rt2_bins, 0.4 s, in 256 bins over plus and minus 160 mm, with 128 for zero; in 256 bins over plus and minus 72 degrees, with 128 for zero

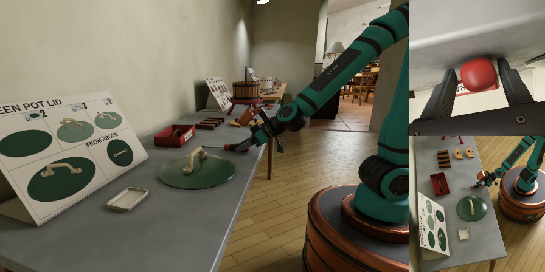R 555 -235 16, 65 -50 -57, 61 79 0, 50. Camera 924 527 319, -27 -92 -28, -96 29 -5

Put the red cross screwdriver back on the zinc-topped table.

0 128 128 140 128 128 128 140
